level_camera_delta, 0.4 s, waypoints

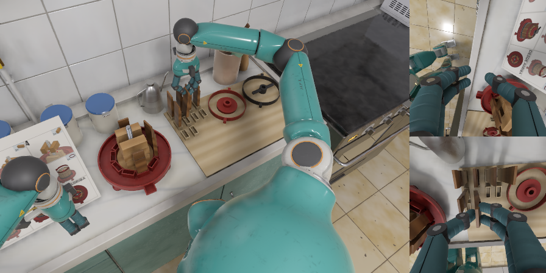R -20 738 727, 1 100 2, 86 -2 52, 2, tips 0 -10 144, 12 9 146, -12 9 146. L -269 702 259, 4 100 8, -64 -4 77, 22, tips 0 20 145, 12 -19 147, -12 -19 146. Base. Camera 924, 5 81 58, 100 -6 0

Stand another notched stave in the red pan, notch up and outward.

R495412496500496500498t500523486i500481491m500481491 L500500500500500500501t500500500i500500500m500500500 B500500500
